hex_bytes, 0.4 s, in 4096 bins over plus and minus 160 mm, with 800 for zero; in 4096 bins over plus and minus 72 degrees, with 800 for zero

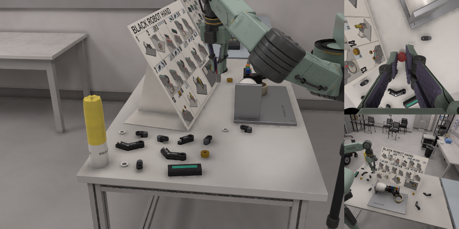R 139 387 1180, 9 98 15, 83 1 -55, 14. Base. Camera 609, -1 43 90, 100 2 0

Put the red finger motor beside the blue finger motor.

D7A84D99A80A7FF7C2FFF800800800
